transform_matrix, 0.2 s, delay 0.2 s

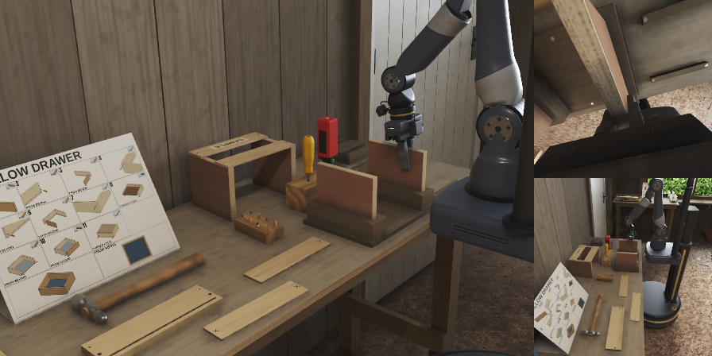R 298 29 125, -18 0 -98, -3 -100 0, 18. Base. Camera -505 1462 714, 63 -69 -36, -75 -66 -3
matrix: 0.984 -0.025 -0.178 0.298 -0.025 -1.000 0.004 0.029 -0.178 0.000 -0.984 0.125; gripper: 0.018
base: 0.000 0.000 0.000

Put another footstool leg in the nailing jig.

matrix: 0.985 -0.025 -0.173 0.298 -0.025 -1.000 0.002 0.029 -0.173 0.002 -0.985 0.118; gripper: 0.000
